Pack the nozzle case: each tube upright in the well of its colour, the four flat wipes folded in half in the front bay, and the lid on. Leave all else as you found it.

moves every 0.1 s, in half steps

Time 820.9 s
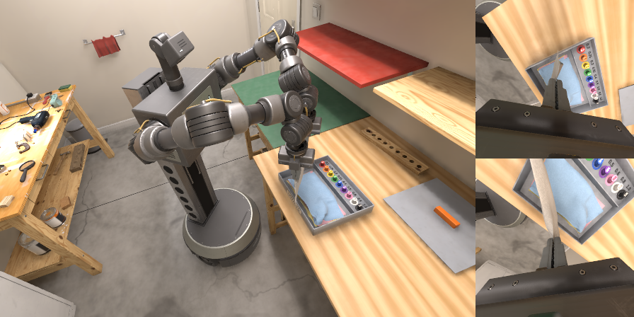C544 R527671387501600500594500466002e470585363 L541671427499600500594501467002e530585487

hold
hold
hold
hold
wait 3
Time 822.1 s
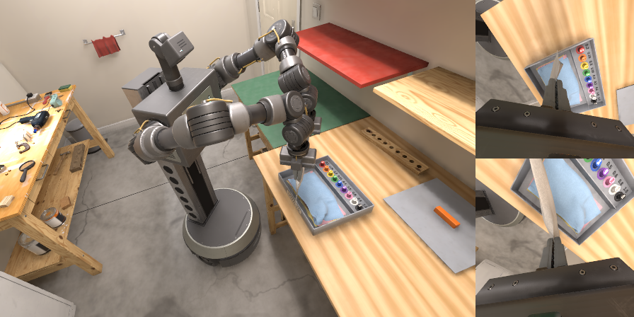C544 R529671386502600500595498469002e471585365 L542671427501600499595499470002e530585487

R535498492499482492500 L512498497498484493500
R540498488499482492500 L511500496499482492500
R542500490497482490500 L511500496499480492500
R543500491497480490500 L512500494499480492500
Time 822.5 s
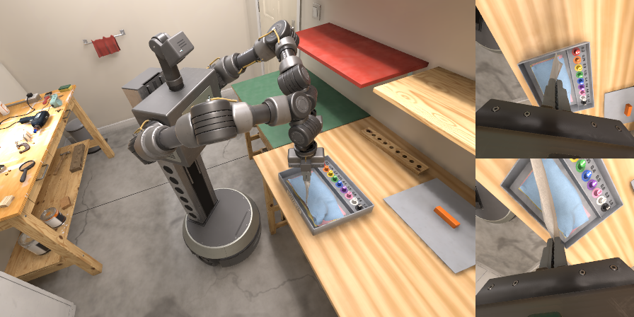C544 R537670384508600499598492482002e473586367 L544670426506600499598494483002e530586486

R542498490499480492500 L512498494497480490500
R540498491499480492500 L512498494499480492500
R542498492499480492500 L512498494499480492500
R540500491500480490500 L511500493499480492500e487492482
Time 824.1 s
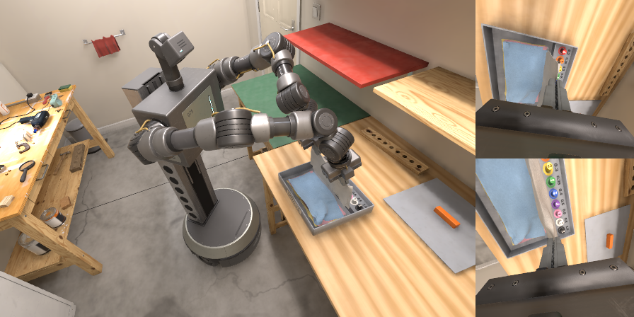C544 R567676380528596509591471529002e483600375 L555676420527596508591472530002e523591472

R505516504 L505518504
R502508501e504518495 L502510501501500498500
R500504500e502512497 L500504500
hold
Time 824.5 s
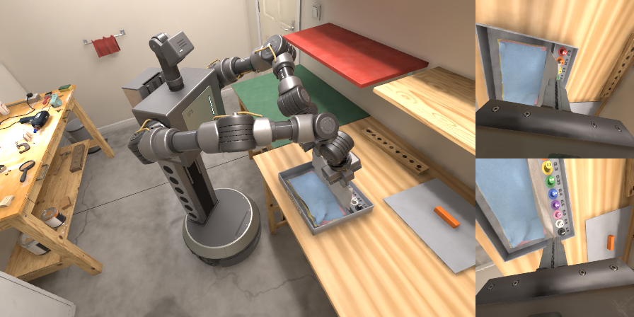C544 R568679380528595510591470529002e484603375 L556679421528596509591471530002e524593471

hold
hold
hold
hold
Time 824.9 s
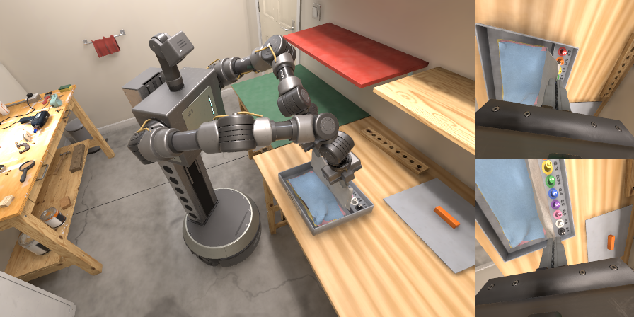C544 R568679380528595510591470529002e484603375 L556679421528596509591471530002e524593471

hold
hold
R500502500 L500502500
R498508499 L498508499
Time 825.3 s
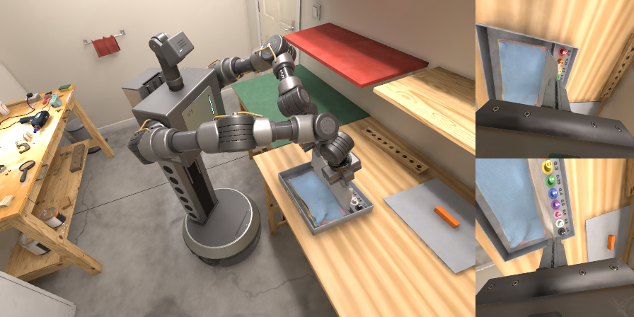C544 R568679380528595510591470529002e484603375 L556679421528596509591471529002e524593471

R497516500 L496516499
R496522499 L496524499
R491528495 L492528497
R487530494 L487528494499500502500
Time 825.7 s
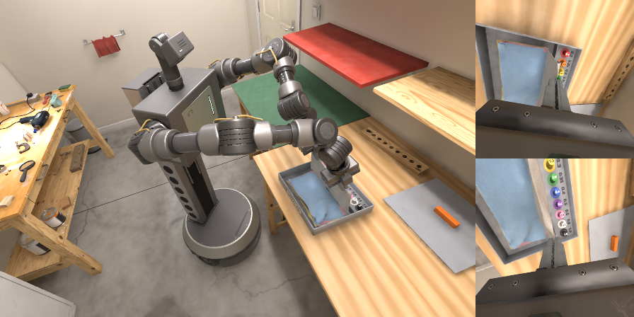C544 R567684380528595510591470529002e484605373 L555684420528596509591471529002e525596470

R481528492499500502500 L481526492
R476524491 L476524491498500503500e499508494
R473522492499500504500 L472522490
R473522492499500504500 L473522492499500504500
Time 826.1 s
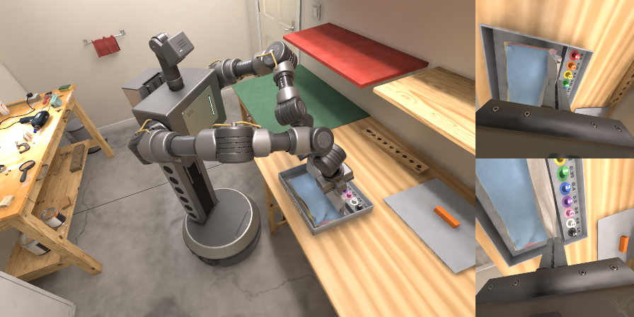C544 R563689378527596509592472529002e482606368 L550689419526596508591473530002e525598469

R473522492498500506500 L473524492498500506500
R473524492498500506500 L473524492498500506500
R473526492498500506500 L473524492498500506500
R473526492498500506500 L473524492498500506500
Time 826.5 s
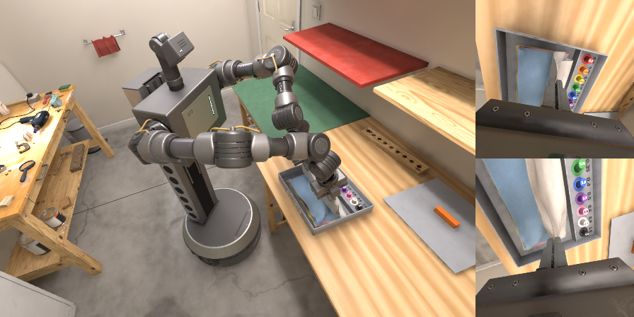C544 R557694376523597508593476529002e481607364 L544694417522597506593477530002e526601468

R473524492498500506500 L475524493499500504500
R473524492498500506500 L475524493499500504500
R476524491499500504500 L476524491498500506500
R476524491499500504500e495516483 L475526490498500506500
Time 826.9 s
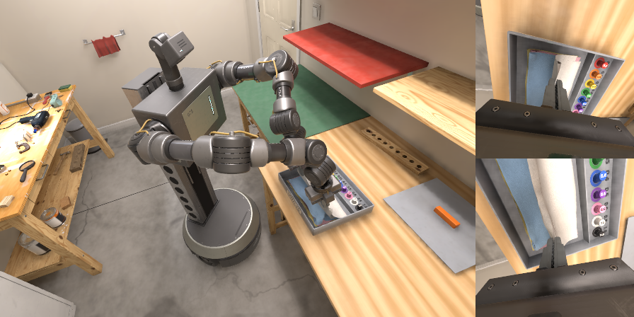C544 R552699375519598506593480529002e479609362 L540699415519598506593480530002e526605467

R475524493498498506500e496516486 L473526492498500506500
R473526492499498507500e499514492 L475526493498500506500
R476526491498500506500e497514490 L475526493498500506500
R476524491498500506500 L476524491498500506500
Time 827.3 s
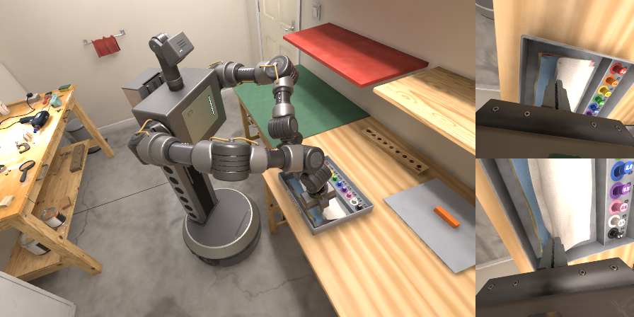C544 R546705373515599505594484530002e479612359 L534705413514599504594485531002e526609465

R477522494497500508500 L478522493498500506500
R479520494498500506500 L482518493498500506500
R487514497499500504500 L487514497498500506500
R491508498499500504500 L491510498
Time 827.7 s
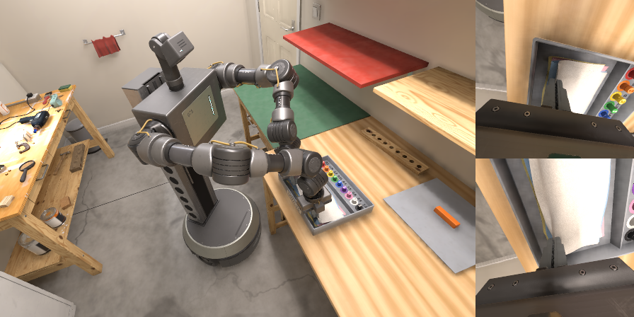C544 R542709372511599504595488530002e478614358 L530709412510599503595489531002e527613465

R496504499 L496504499
hold
hold
R500498500
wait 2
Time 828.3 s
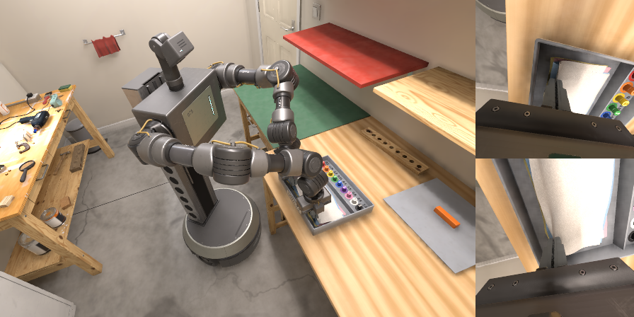C544 R542710371509599504595490530002e479615358 L529710412509600502595490531002e527613465

R500500500500500500513 L500500500500500500513
hold
hold
hold
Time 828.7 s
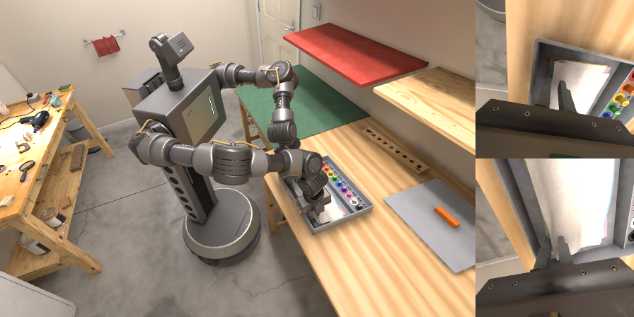C544 R542710371509599504595490530015e479615358 L529710412509600502595490531015e527613465

hold
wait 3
R500496500 L500496500
R500490500 L500492500
R499478502 L497484500
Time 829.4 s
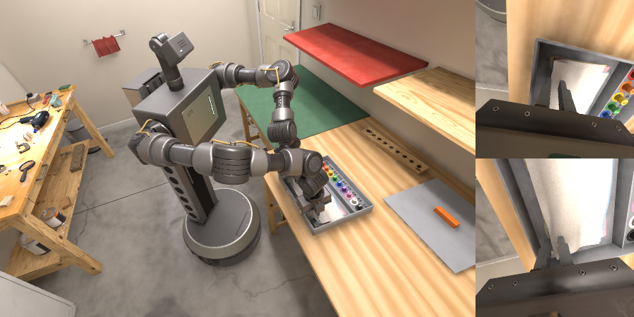C544 R542709371509599504595490530015e479614358 L529709411509600502595490531015e527613465

R497464500 L497474500
R496452502498498499500 L499462502
R492448507498494499500 L498452506500502500500e497460510
R485454516497488498500 L498454519502506501500
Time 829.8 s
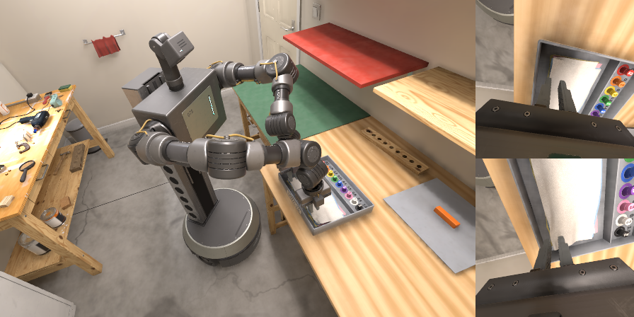C544 R540699372510599503594489533015e477608358 L529700412509600502595490530015e526607466

R476468527492478497500 L500464538500512503500
R471478533491472495500 L502474555500516503500
R470482538491470495500 L505480565500520503500
R471482536491470495500e489466504 L503484567499522504500
